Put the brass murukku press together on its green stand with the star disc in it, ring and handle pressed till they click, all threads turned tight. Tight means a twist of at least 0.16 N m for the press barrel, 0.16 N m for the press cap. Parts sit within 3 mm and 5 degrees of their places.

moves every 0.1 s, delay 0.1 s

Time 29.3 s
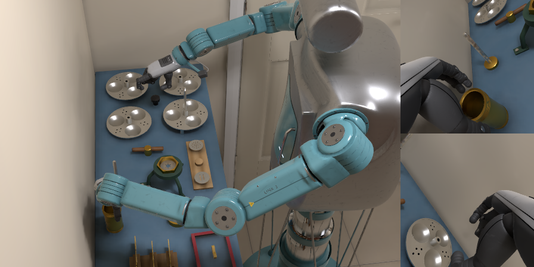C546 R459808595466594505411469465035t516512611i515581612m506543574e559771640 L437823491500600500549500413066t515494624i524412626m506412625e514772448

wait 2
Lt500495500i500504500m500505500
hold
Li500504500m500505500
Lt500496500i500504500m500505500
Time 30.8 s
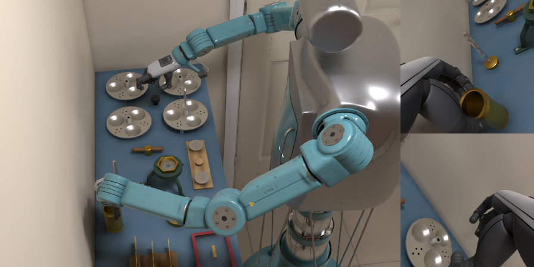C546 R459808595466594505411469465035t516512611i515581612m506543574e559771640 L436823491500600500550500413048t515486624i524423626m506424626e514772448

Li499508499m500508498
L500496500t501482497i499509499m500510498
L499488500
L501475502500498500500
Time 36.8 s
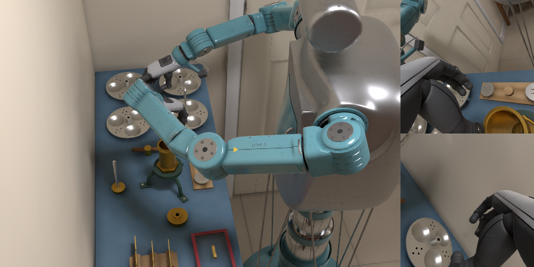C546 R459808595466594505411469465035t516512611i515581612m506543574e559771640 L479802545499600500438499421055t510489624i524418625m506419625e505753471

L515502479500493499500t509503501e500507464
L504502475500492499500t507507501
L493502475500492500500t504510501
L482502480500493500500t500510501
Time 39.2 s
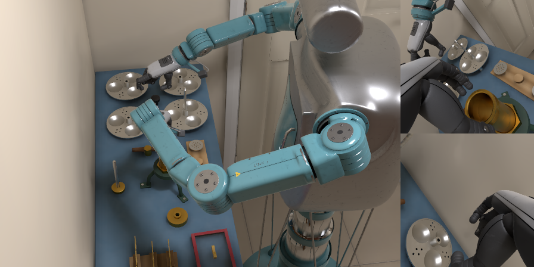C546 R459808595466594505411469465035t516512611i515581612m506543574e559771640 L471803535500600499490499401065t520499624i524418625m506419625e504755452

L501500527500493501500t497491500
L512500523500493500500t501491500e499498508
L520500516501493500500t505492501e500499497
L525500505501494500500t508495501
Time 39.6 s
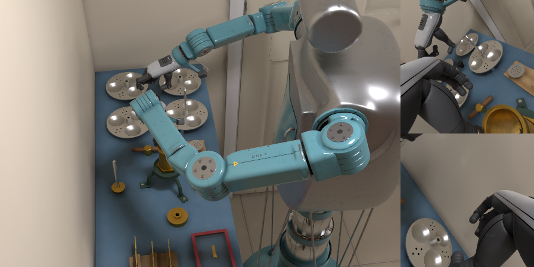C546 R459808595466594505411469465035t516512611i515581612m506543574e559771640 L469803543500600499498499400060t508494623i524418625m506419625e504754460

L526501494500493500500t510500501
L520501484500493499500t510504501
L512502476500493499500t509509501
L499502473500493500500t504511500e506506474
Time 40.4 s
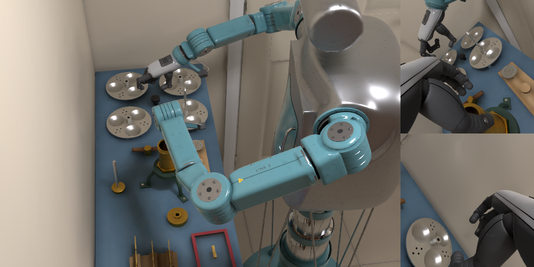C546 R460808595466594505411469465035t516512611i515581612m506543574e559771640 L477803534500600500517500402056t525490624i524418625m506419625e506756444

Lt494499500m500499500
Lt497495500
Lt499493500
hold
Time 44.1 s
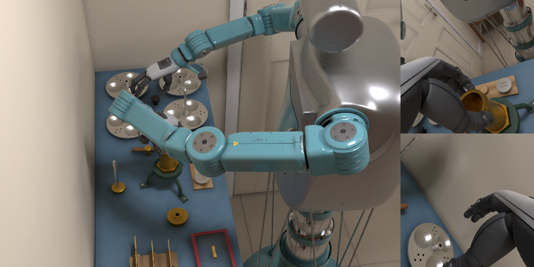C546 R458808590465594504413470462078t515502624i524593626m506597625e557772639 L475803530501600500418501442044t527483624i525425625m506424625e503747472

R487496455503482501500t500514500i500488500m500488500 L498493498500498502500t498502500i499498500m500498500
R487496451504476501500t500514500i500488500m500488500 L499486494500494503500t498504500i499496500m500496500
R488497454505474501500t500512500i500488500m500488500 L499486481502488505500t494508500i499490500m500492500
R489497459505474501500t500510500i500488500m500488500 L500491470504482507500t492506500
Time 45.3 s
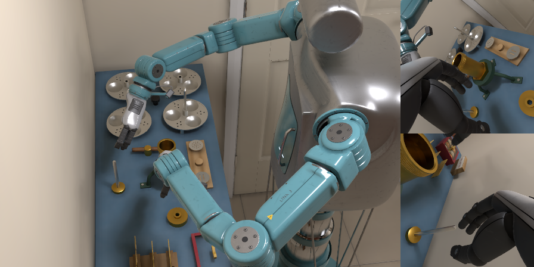C546 R442804533455589490493485401029t515525624i524567626m506569625e518767610 L474800492475597505506507400062t516492624i524415625m506415625e522750409

R495499479502495503500i500501500m500499500 L501508450507467501500
R498499490t500499500 L501509451506473502500
Ri500501500 L501511458505478502500
R499500501500500500500 L501513471504483502500
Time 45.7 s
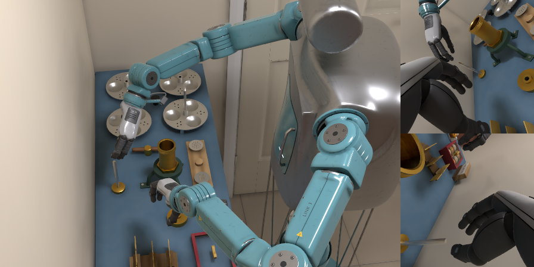C546 R440803526453587489500488401026t515526624i524567625m506568625e514766601 L474804472471596503548517414062t516492624i524415625m506415625e541749394

L500512484503487502500
L500507493502493501500
hold
L500501500
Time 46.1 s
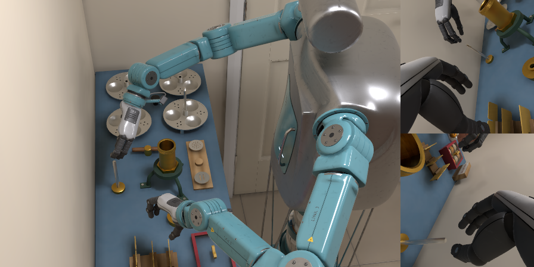C546 R439803526453587489500488401026t515526624i524567625m506568625e514765601 L474808465469595502560521423062t516492624i524415625m506415625e548750391

R500500500
hold
hold
R496508498
R492516497
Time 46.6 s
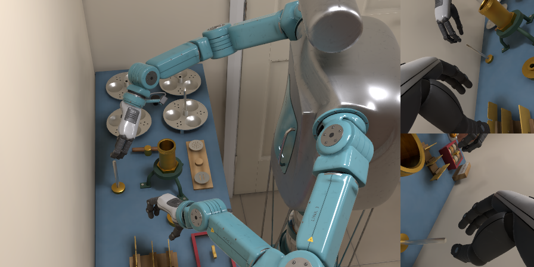C546 R439803526453587489500488401026t515526624i524567625m506568625e514765601 L474808465469595502560521423062t516492624i524415625m506415625e548750391

R492522496
R494523497
R497522499
R499518500
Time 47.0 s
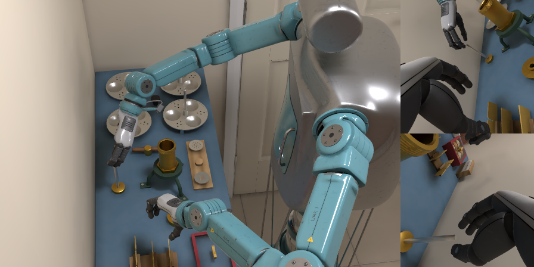C546 R436811524453588489500488401026t515526624i524567625m506568625e513768596 L474808465469595502560521423062t516492624i524415625m506415625e548750391

R500511500
hold
hold
hold
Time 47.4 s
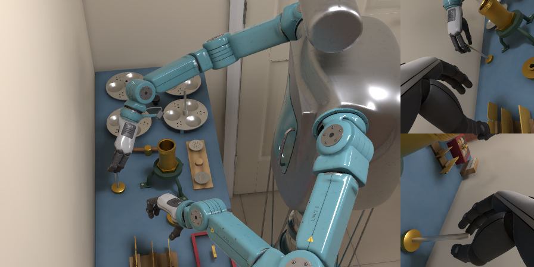C546 R436816524453587489500488401026t515526624i524567625m506568625e514770594 L474808465469595502560521423062t516492624i524415625m506415625e548750391

Rt500504500i500495500m500495500
hold
Ri500495500m500495500
Rt500503500i500495500m500495500
Rt500503500i500495500m500495500
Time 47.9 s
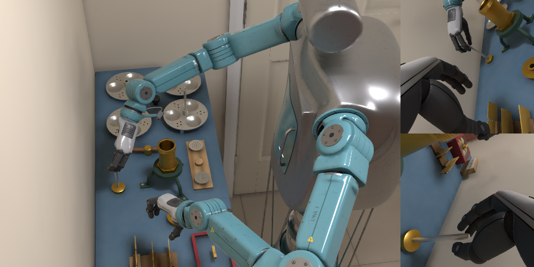C546 R436816524453587489500488401018t515530624i524563625m506563625e514770594 L474808465469595502560521423062t516492624i524415625m506415625e548750391

Ri500495500m500495500
Rt500503500i500494500m500495500
Rt500503500i500494500m500495500
Rt500504500i500494500m500495500
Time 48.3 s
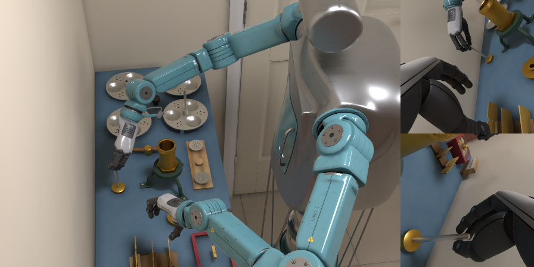C546 R436816524453587489500488401010t516533624i524557626m506557625e514770594 L474808465469595502560521423062t516492624i524415625m506415625e548750391

Ri500498499m500495500
Rt500502499i499497498m500499499
R500501501t500506498i498496498m500499498
Rt501510497i498493498m500498498
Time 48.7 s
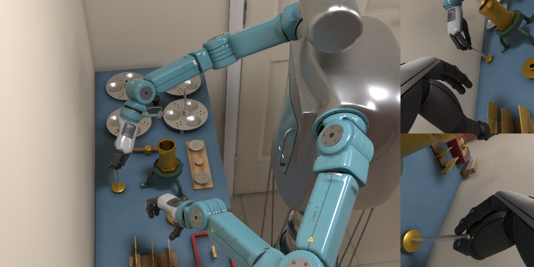C546 R436816524453587489500488401004t515534624i525554626m506552625e514770594 L474808465469595502560521423062t516492624i524415625m506415625e548750391

Rt501510497i498493498m500497498
R500496500t502508498m500497499
R500488500t501506499m500498500
R500478500t502507498
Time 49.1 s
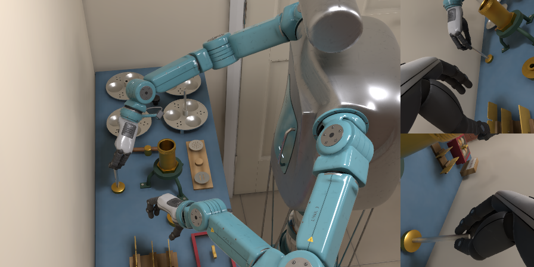C546 R436816525453588489500488401002t515536624i524554626m506551624e514770595 L474808465469595502560521423062t516492624i524415625m506415625e548750391

R500469500t502508497m500498499
R500460500t502507498m500499499
R500452500t502509498m499498499e491478509
R503449500500501499500t502510497e491476511
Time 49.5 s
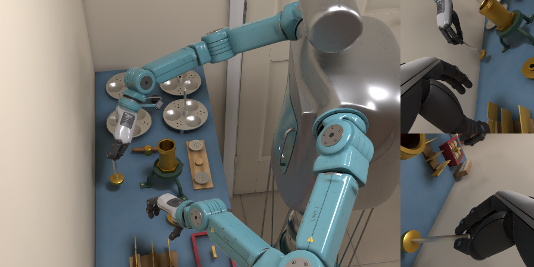C546 R436804525453587489500488401002t515536624i524554626m507551624e512765597 L474808465469595502560521423062t516492624i524415625m506415625e548750391

R509450501i498492498m500497499
R519454502t502511496i498491497
R528459504500501500500i498490497m500497499
R537468506
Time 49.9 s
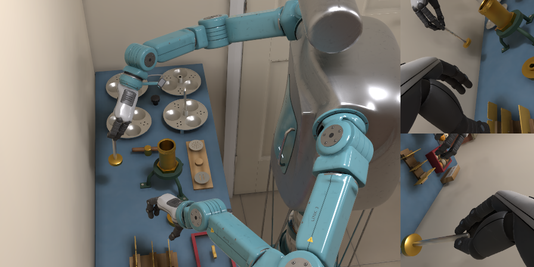C546 R440784525453588490499488401001t515537624i524554626m506550624e510757603 L474808465469595502560521423062t516492624i524415625m506415625e548750391

R544476507
R548482507
R548486507500501500500
R545489506
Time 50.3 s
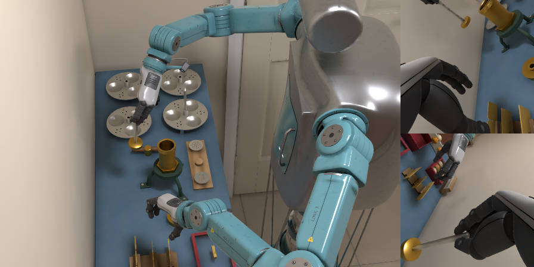C546 R458773527453588490498488401000t515537624i525554626m506549624e514755614 L474808465469595502560521423062t516492624i524415625m506415625e548750391

R540492505
R531498504
R520503502i497490496
R510505501500500499500
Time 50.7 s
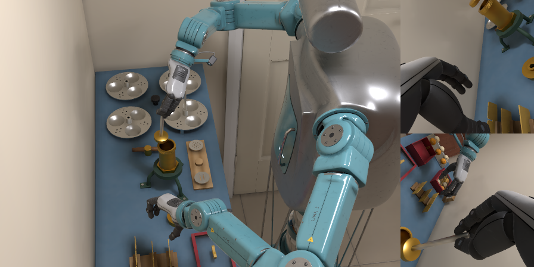C546 R474769530452587491497488401000t515537624i525554626m506549624e518755621 L474808465469595502560521423062t516492624i524415625m506415625e548750391

R504503500
hold
hold
R500501499t504511497
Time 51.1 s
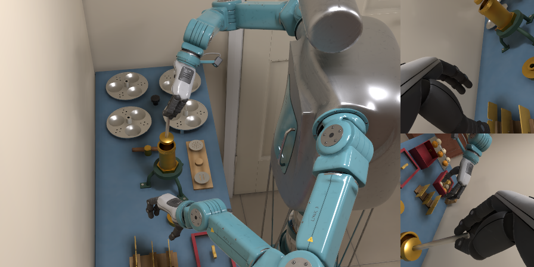C546 R477771530453588491497488401000t514537624i525553626m506549624e519756621 L474808465469595502560521423062t516492624i524415625m506415625e548750391

R501502497
R501503495
R502503495
R502503495
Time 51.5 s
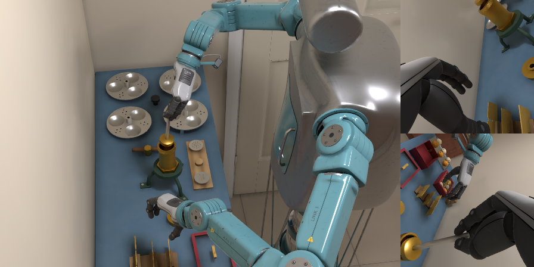C546 R477772529453588491497488401000t515537624i525553626m506549624e519756621 L474808465469595502560521423062t516492624i524415625m506415625e548750391

R501503496
hold
hold
hold
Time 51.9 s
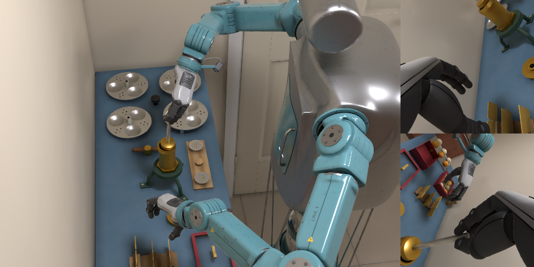C546 R478773527453588491497488401000t515537624i525553626m506549624e519757619 L474808465469595502560521423062t516492624i524415625m506415625e548750391

hold
R500499501
hold
R499499501
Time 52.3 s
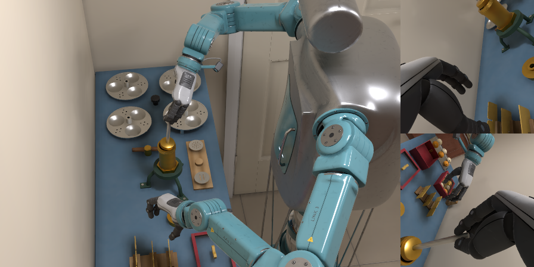C546 R478773527453588491497488401000t515537624i525553626m506549624e519757620 L474808465469595502560521423062t516492624i524415625m506415625e548750391

hold
Rt505511496i497490496m500499499
R500501500
R500503500
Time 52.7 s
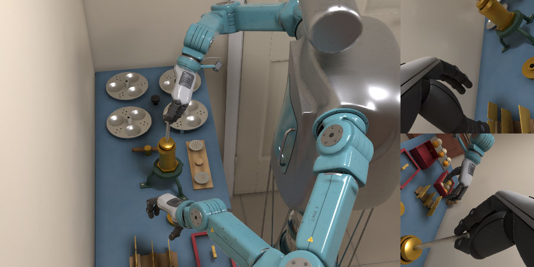C546 R477773527453588491497488401000t515537624i525553626m506549624e519757620 L474808465469595502560521423062t516492624i524415625m506415625e548750391

R500504500
R500503500
hold
hold
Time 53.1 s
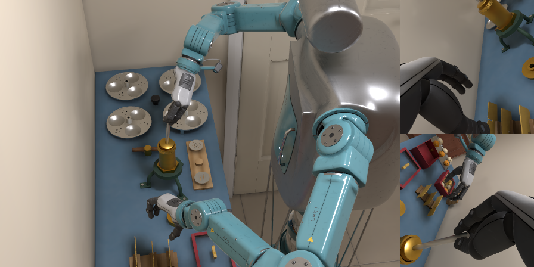C546 R477774527453588491497488401000t515537624i525553626m506549624e519758620 L474808465469595502560521423062t516492624i524415625m506415625e548750391

hold
R499510502
R497520504
R494531507i496489496m500499500
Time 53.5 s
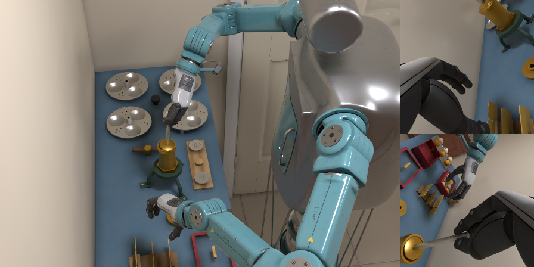C546 R477777528453588491497488401000t515537624i525553626m506549624e520759620 L474808465469595502560521423062t516492624i524415625m506415625e548750391

R493537508
R495535506
R499528503
R500521500
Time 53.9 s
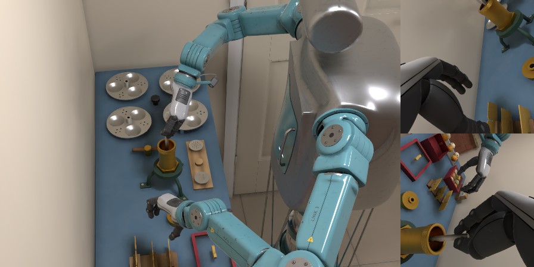C546 R475791530453588491497488401000t516536624i525553626m506549624e525764622 L474808465469595502560521423062t516492624i524415625m506415625e548750391

R500515500
R500507500
R500502500
R500502500501500500500
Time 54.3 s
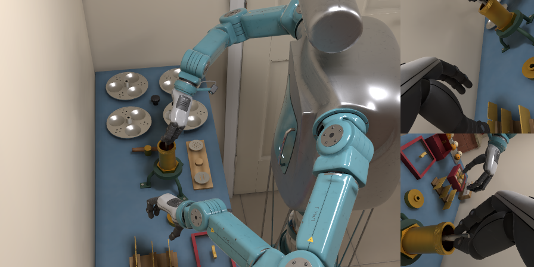C546 R475796530453588490497487401000t516537624i525553626m506549624e527767622 L474808465469595502560521423062t516492624i524415625m506415625e548750391

hold
hold
Rt502506499i498494498 L502505509501496499500t500505500i500495500m501495500
Rt501500500i500499500m500499500 L504511519503491498500t500506500i500494500m501494500
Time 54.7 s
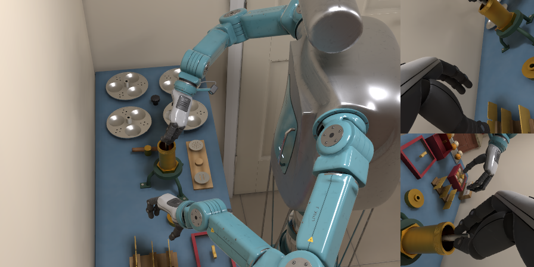C546 R475796530453588491497488401000t516537624i525553626m506549624e527767622 L474808465469595502561521424062t516492624i524415625m506415625e548750391

Rt500499500i500501500m500501500 L507517529506482496500
R500500501t500498500i500502500m500502500 L508519535509473495500e492543525
R501491501t500498500i499502500m500503500 L508519535510467494500t500501500
R500481504500501499500t500498500i501507501m500504500 L507517533510465493500
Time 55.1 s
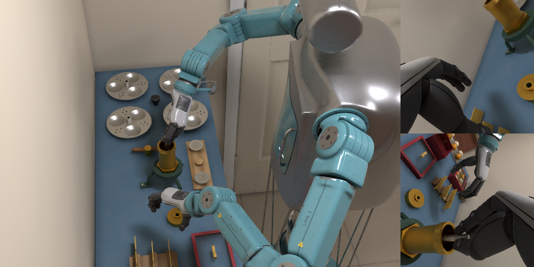C546 R475796530453588491497488401003t516534624i525554627m506550624e527767622 L478815478475597503582523447073t515497624i524409625m507409625e546763398

R496474516498504497500t500492499i500515498m500514500 L507518534507466490500
R492476530497508494500t500488500i500518499m500517501 L507519535504469488500
R488491543497511493500t499491500m500513501 L507517531502478489500
R487507549497513493500t499497500i499505499 L506513524500487493500
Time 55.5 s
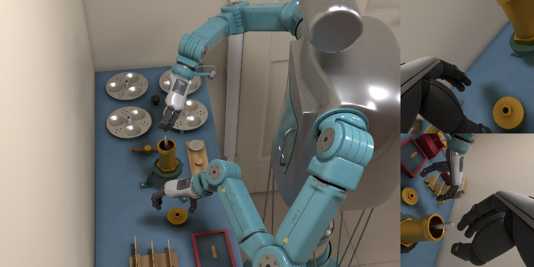C546 R473787539457590492488486402026t516525624i524567626m506565625e527762626 L481823492489599504599511492074t515498624i524409625m507409625e542783418

R487517550496515494500t499502500 L503507512500494497500
R487520549496517495500t500502500e527493524 L502502504
R488522549497518497500i500499500
R488521549498518498500i500499500
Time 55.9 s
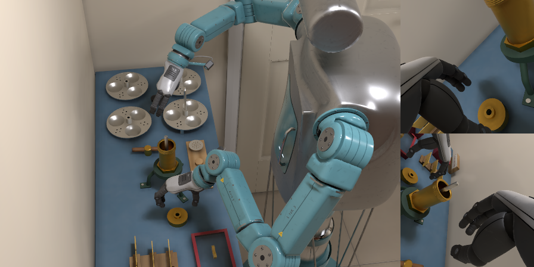C546 R468794560463593496465482408028t515525624i524569625m506568625e538759637 L483825497493600503600507500074t515498624i524409625m507409625e540788428

R488521550499517499500
R487521550500514499500
R488520548500511499500
R489518544500509500500
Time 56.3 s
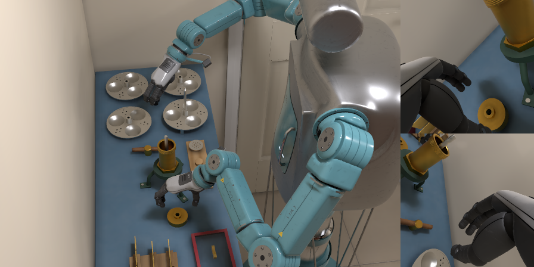C546 R463803581465594502445482418028t515525624i524568625m506568625e548756643 L483825497493600503600507500074t515498624i524409625m507409625e540788428

R492514535500506500500
R494510524500504499500
R497505512
R499502504
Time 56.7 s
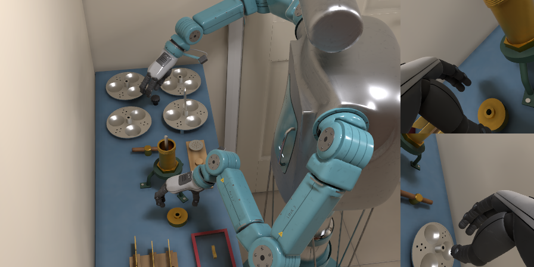C546 R460808595466594505438482423028t515525624i524568625m506568625e551755646 L483825497493600503600507500074t515498624i524409625m507409625e540788427

hold
hold
hold
L498511500499500498500
L497521501498500496500e497501505
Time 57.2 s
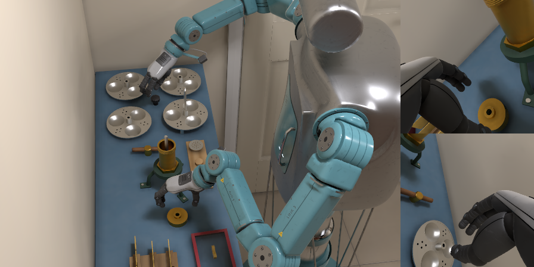C546 R460808595466594505438482423028t515525624i524568625m506568625e551755646 L483826497493600503600507500074t515498624i524409625m507409625e540788427

L496529502498500495500e497502507
L496530501498500495500e499504508
L498528500e502505506
L500522500e503504504
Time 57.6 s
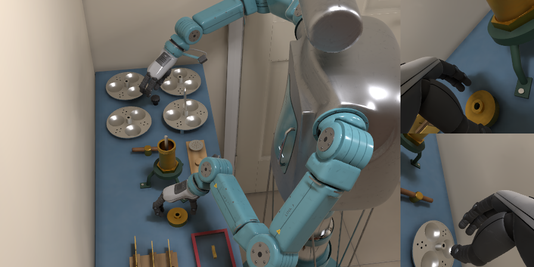C546 R460808595466594505438482423028t515525624i524568625m506568625e551755646 L481838497500600499600500500074t515498624i524409625m507409625e539789430

L500512500
hold
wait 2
L500500500t500494500i500505500m500505500
hold
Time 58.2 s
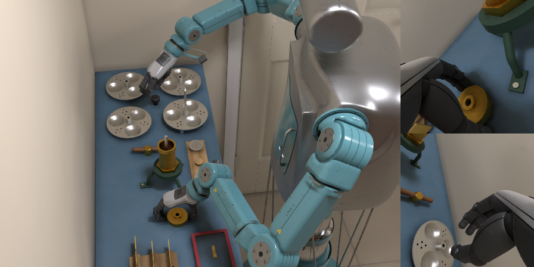C546 R460808595466594505438482423028t515525624i524568625m506568625e551755646 L481842497500600500600500499074t515498624i524409625m507409625e540790431

Lm500505500
Lt500495500i500505500m500505500
Lt500495500i500505500m500505500
Li500505500m500505500
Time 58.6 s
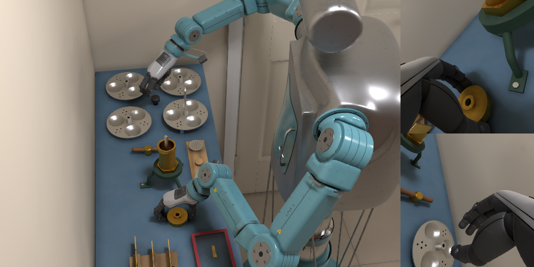C546 R460808595466594505438482423028t515525624i524568625m506568625e551755646 L481842497500600500600500499062t515492624i524414625m507414625e540790431

Lt500496500i500505500m500505500
Lt500501500i500505500m500505500
Lt500499500i500501500m500501500
Lt500492500i500502500m500502500
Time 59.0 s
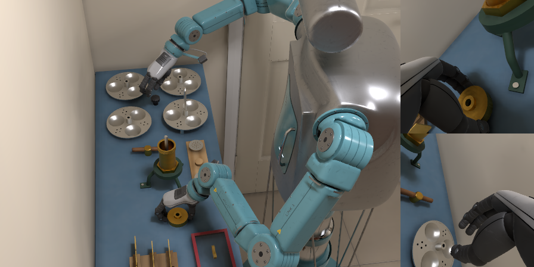C546 R460808595466594505438482423028t515525624i524568625m506568625e551755646 L481842497500600500600500499055t515490624i524420626m507420626e540790431

Lt500485499i499504500m500504499
Lt501482498i499506499m499507498
L500495500i499507499
L500486500t501483498i499509499m500509498
L499472500
